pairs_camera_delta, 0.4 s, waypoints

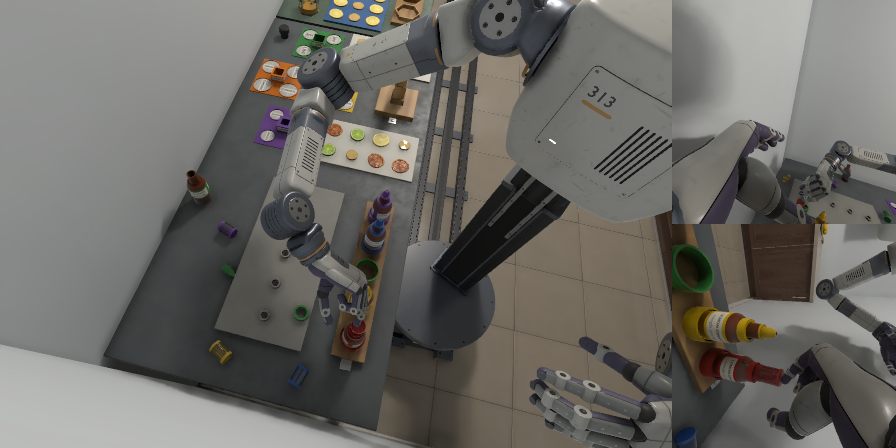R 13 176 691, -4 97 24, 100 4 4, 22, tips 15 21 124, 14 73 125, 7 43 74, -10 41 65, -21 40 59. L 273 161 434, -60 -34 72, 80 -15 59, 96, tips 15 11 123, 21 -104 125, 4 -104 125, -13 -105 122, -28 -103 103. Base. Camera 860, 5 -45 -89

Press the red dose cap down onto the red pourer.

R: position x=-1 y=+8 z=+15 rotation rx=+0.4 ry=-0.1 rz=+0.1 thumb thumb_x=+0 thumb_y=-1 thumb_z=+0 index index_x=+1 index_y=+0 index_z=+0 middle middle_x=+0 middle_y=+0 middle_z=+0 ring ring_x=+0 ring_y=-1 ring_z=+0 little little_x=+0 little_y=+0 little_z=+0 | L: position x=+0 y=+0 z=+0 thumb thumb_x=+0 thumb_y=+0 thumb_z=+0 index index_x=+0 index_y=+0 index_z=+0 middle middle_x=+0 middle_y=+0 middle_z=+0 little little_x=+0 little_y=+0 little_z=+0 | base forward=+0 left=+0 turn_left=+0.0
